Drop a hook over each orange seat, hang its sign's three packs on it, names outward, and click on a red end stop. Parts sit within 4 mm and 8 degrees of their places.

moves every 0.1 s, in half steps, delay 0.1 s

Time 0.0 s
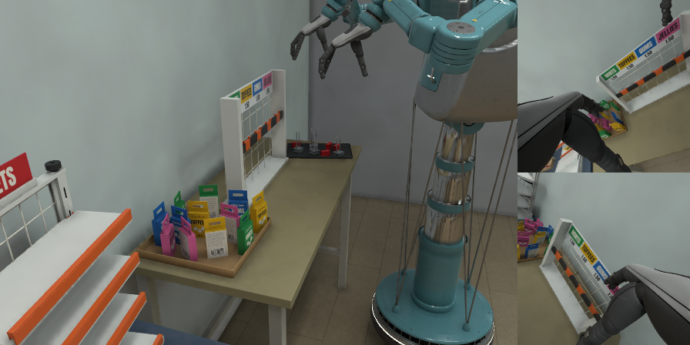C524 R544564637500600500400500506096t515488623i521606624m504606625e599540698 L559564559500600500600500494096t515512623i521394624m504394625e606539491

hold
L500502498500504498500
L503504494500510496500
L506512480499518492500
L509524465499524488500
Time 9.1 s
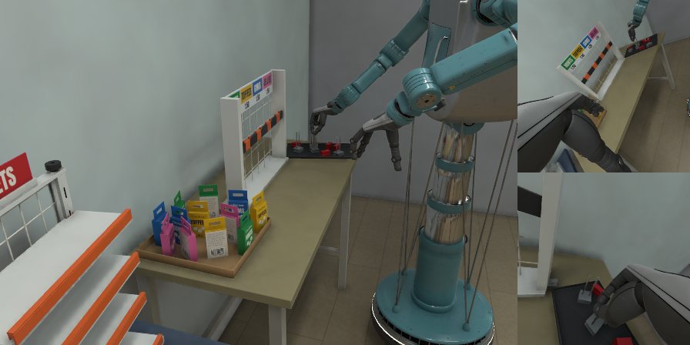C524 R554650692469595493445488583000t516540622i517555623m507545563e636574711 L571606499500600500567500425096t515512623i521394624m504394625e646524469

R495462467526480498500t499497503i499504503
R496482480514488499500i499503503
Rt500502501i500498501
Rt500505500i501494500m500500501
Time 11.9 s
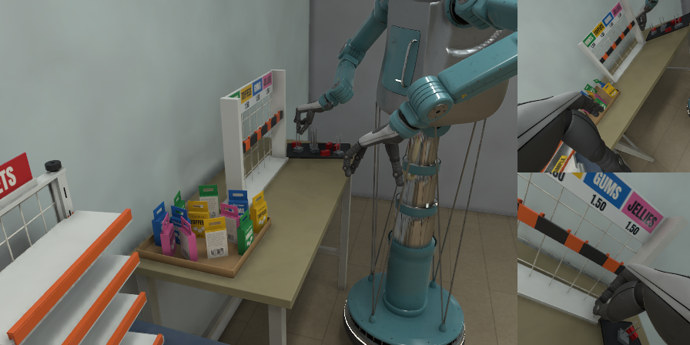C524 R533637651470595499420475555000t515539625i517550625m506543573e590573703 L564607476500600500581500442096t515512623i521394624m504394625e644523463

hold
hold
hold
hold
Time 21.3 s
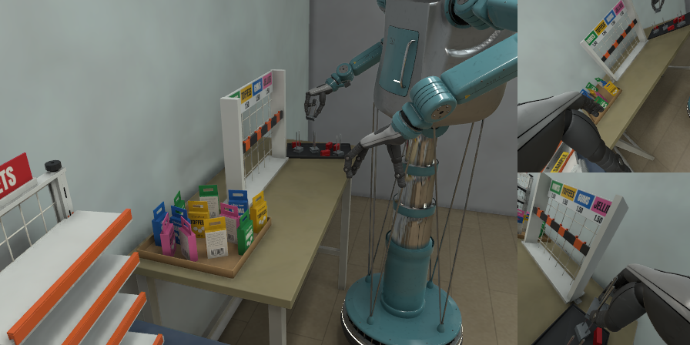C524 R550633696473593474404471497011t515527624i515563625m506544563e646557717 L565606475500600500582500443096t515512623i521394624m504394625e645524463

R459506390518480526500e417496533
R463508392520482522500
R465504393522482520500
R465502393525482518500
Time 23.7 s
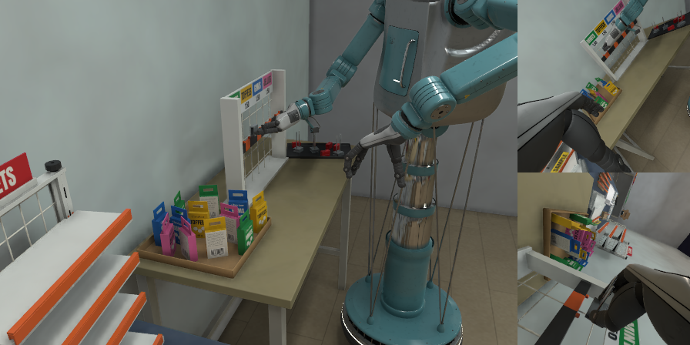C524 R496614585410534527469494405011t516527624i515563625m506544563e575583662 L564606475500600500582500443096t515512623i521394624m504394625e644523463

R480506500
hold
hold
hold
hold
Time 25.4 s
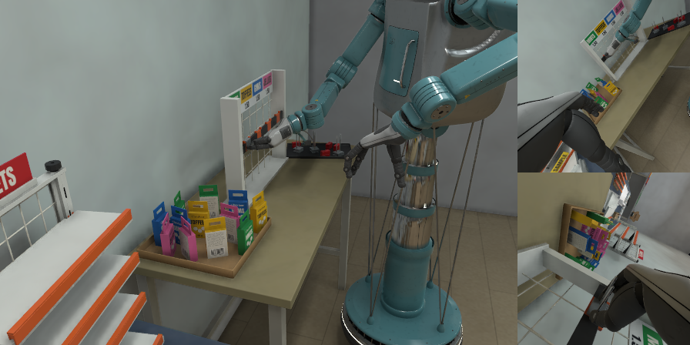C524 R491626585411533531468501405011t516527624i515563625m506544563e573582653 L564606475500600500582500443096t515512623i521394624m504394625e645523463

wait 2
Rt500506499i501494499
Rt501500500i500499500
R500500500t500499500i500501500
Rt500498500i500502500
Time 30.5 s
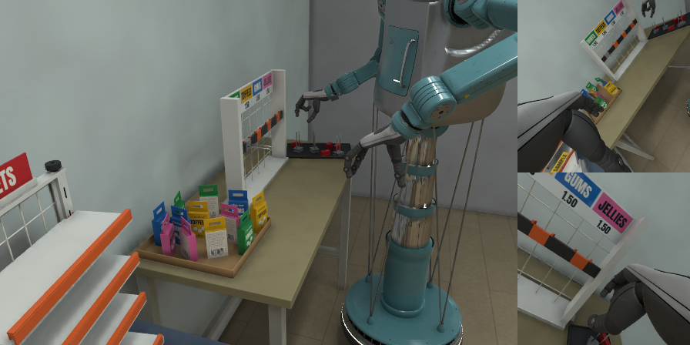C524 R541629673465593508422466552023t515520624i515574626m506543574e629577705 L564606475500600500582500443096t515512623i521394624m504394625e644523463

R528516551484534497500
R528518549484534499500
R528520549484534499500
R526522546484536499500e520498496
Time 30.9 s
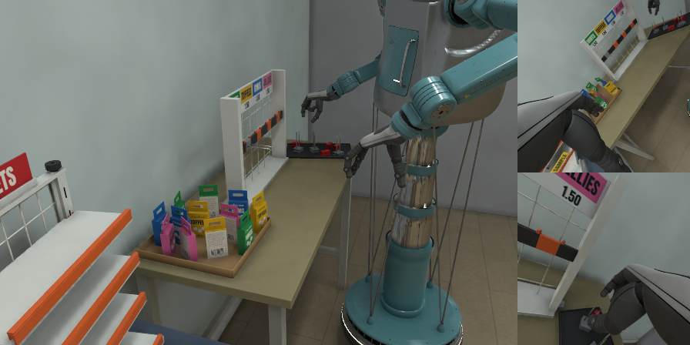C524 R548633683468595505437475574023t515520624i515574626m506543574e636576704 L564606475500600500582500443096t515512623i521394624m504394625e644523463

R524522546484536499500
R522524544484534501500
R521528540484534503500
R519532534484534503500
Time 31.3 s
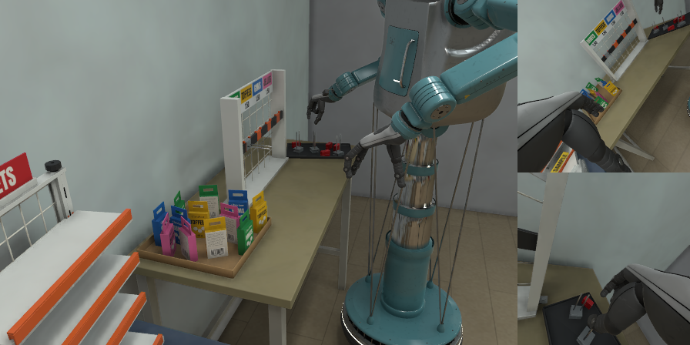C524 R553638693469595501458485590023t515520624i515574626m506543574e640576703 L564606475500600500582500443096t515512623i521394624m504394625e644523463

R515534529486532503500
R508530519488524503500
R503524508490518503500
R502514502
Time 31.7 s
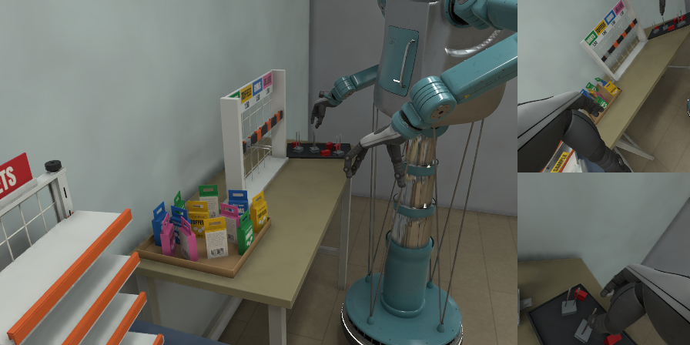C524 R555645698467594498478495597023t515520624i515574626m506543574e643579698 L564606475500600500582500443096t515512623i521394624m504394625e644523463

hold
R500500500500500502500
hold
R500500502500500500500
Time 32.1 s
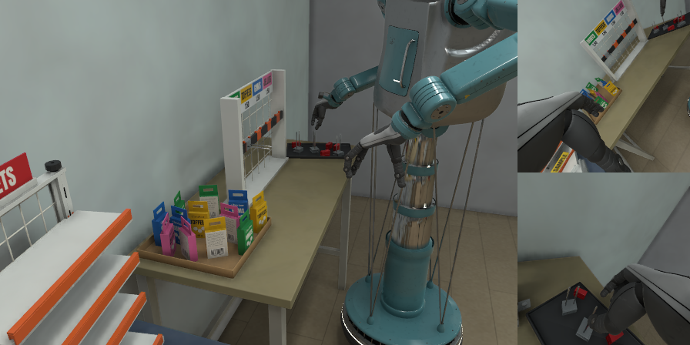C524 R556646698465594497481496598023t515520624i515574626m506543574e643579696 L564606475500600500582500443096t515512623i521394624m504394625e644523463

hold
R500502500e495498506
R498518502e492504501
R498540502e489510491
R498560502500500498500e486518481
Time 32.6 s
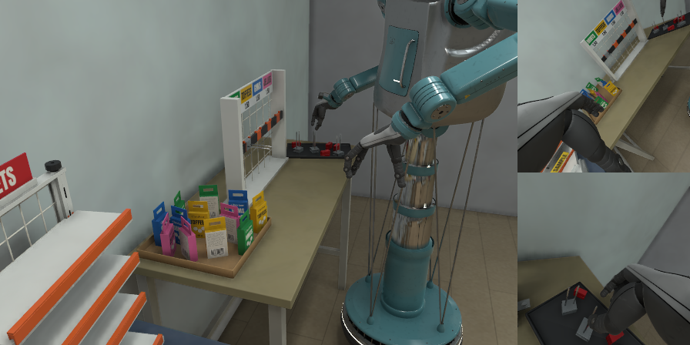C524 R556647698466594497481496598023t515520624i515574626m506543574e642580697 L564606475500600500582500443096t515512623i521394624m504394625e644523463

R500572500e482522476
R500572500e480522476
R500566500t500502500i500498500e480520476
R500552500t500503500i500496500e484516481
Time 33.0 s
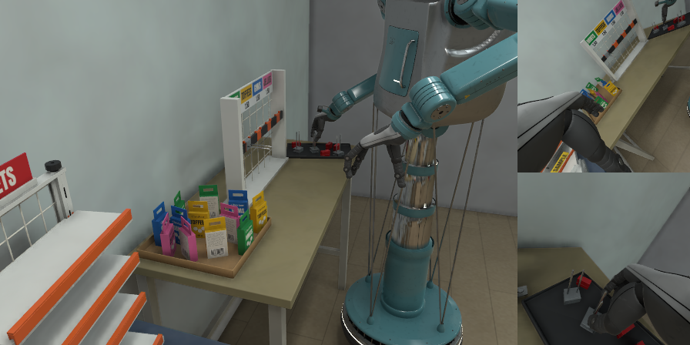C524 R555662699466594497481496598023t515520624i515574626m506543574e638584692 L564606475500600500582500443096t515512623i521394624m504394625e644524463

R502540500t500502500i500498500e487512485
R500520500t500504499i500495499e493506491
Rt500500501i499500500e498502498
R500500500t500499500i500501500
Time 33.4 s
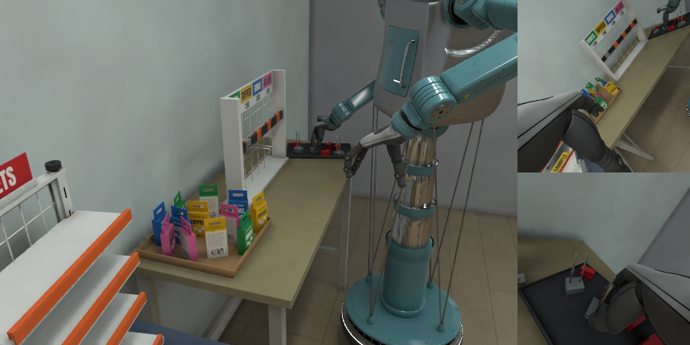C524 R555670699466594497481496598019t515523624i516571625m506543574e636586689 L564606475500600500582500443096t515512623i521394624m504394625e645523463

hold
Ri500501500
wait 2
R500500498500500502500
Rt500504500i500495500
hold
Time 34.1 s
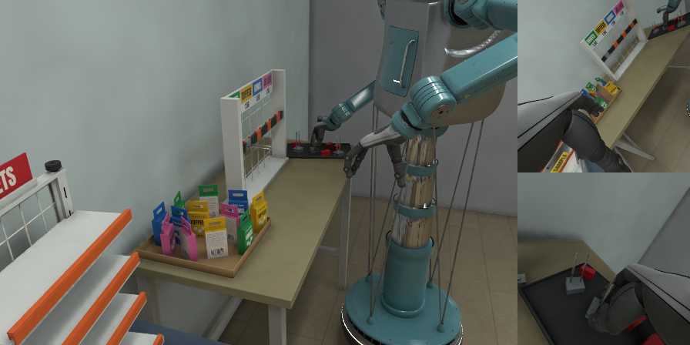C524 R555670698466594497481496598020t515522624i515571625m506543574e636587689 L564606475500600500582500443096t515512623i521394624m504394625e645524463

Rt500504500i500495500
Rt500504500i500495500
Ri500495500
Rt500498500i500494500
Rt500502500i500496499
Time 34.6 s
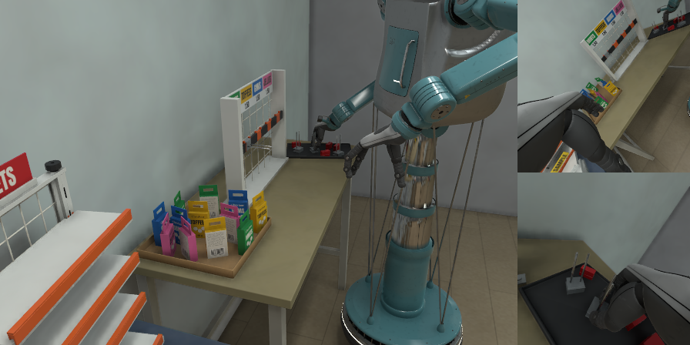C524 R555670698466594497481496598013t515527624i515566626m506543574e636587689 L564606475500600500582500443096t515512623i521394624m504394625e645524463

R502502500t500507498i501493497m500500498
Rt501512497i502490496m500500497
Rm500500497
Rt500511498i501489497m500500497
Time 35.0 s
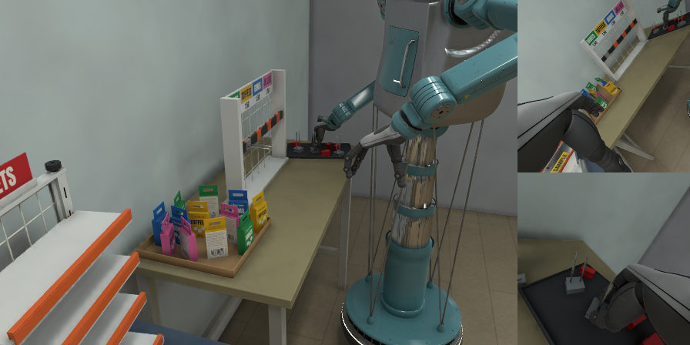C524 R556670698466594497481496598011t516527624i516563625m506543572e636586689 L564606475500600500582500443096t515512623i521394624m504394625e645524463

Rm500500497
Rm500500497
Rt500511497i502487496m500500497
Rm500500497
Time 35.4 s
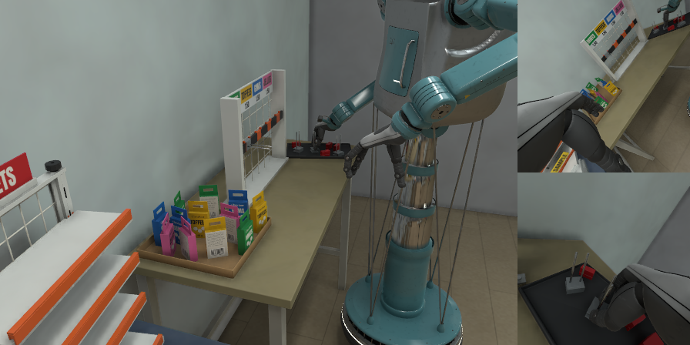C524 R556670698466594497481496598010t516528624i515563625m507544568e636586689 L564606475500600500582500443096t515512623i521394624m504394625e645524463

R500490500m500500497
R500470500m500500497
R496444498504496498500
R493420491510488495500e513476533
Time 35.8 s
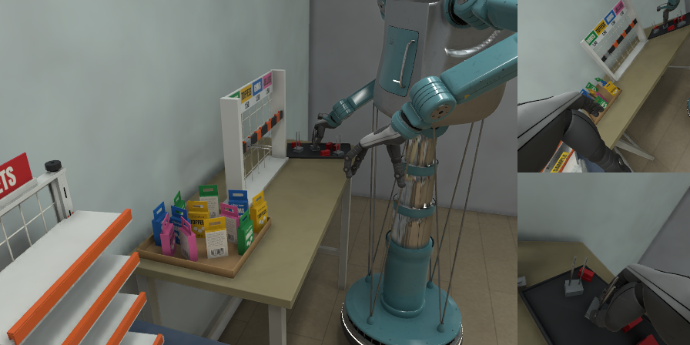C524 R556666698466594497481496598010t516528624i515563625m507544565e637586690 L564606475500600500582500443096t515512623i521394624m504394625e645524463

R487410483517478491500m500501498e505474539
R480416472521472490500e495480532
R475426464523470492500e486490523
R472436457523468494500
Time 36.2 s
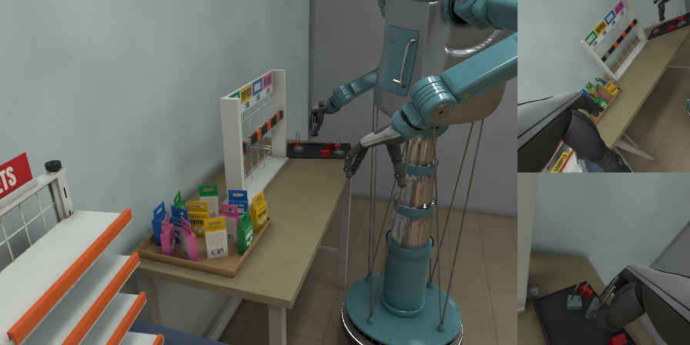C524 R553648694472596504464485592011t516528624i515563625m507545563e639581697 L564606475500600500582500443096t515512623i521394624m504394625e644523463

R468446453520466496500
R466452449520466496500
R466456447520466498500
R469460445520466498500
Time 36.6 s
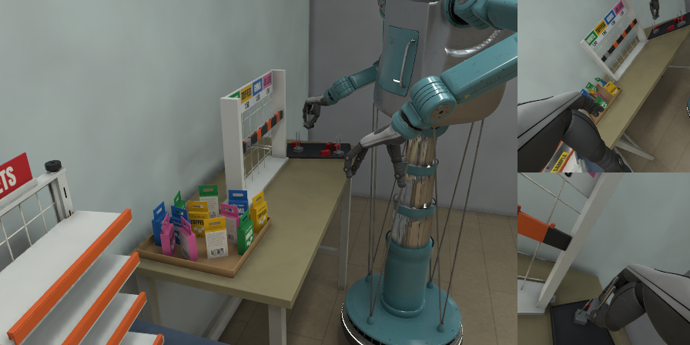C524 R546637684473595513443473578011t516528624i515563625m507545562e634581699 L564606475500600500582500443096t515512623i521394624m504394625e644523463

R469464445520466498500
R469466443520466500500e462506501
R469470443520466500500
R471470443520466500500
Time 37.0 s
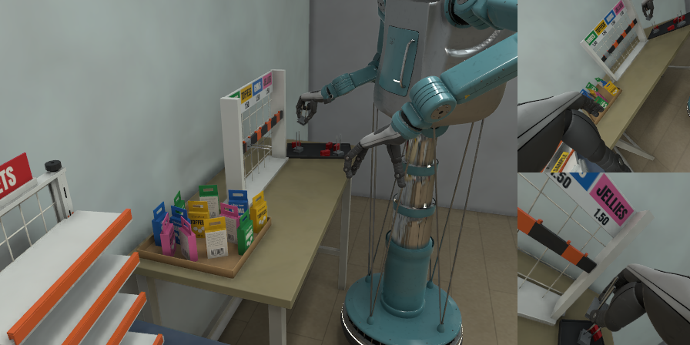C524 R539629673470593520426464556011t516528624i515563625m507545562e627583699 L564606475500600500582500443096t515512623i521394624m504394625e644523463

R471472441520466500500
R473474441522466502500
R473476441522468502500
R475478442522468502500
